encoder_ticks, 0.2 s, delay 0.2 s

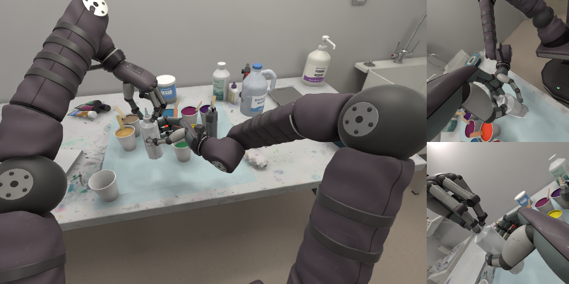R joints 4 13 -2 123 126 43 -80, 600 -54 203, 37 92 -14, 93 -37 6, 43, tips 16 11 139, 21 70 140, 4 69 140, -13 68 136, -27 68 121. L joints -14 56 58 30 -25 108 -68, 601 -49 267, -1 -1 -100, 47 88 -1, 18, tips 15 -27 139, 24 -60 141, 5 -59 140, -9 -37 58, -23 -35 52. Torso joints 373. Camera 51 -33 625, 69 -28 -66, -38 -93 0
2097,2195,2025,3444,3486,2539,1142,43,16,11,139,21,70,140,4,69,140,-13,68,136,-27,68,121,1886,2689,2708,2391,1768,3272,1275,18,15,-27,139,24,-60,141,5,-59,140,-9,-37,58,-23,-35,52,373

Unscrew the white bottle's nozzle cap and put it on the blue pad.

2097,2195,2025,3444,3486,2539,1143,28,17,41,133,20,53,136,4,61,137,-12,63,135,-27,66,121,1926,2640,2681,2495,1801,3185,1339,3,17,-54,130,21,-44,135,5,-46,134,-9,-37,58,-23,-35,52,373
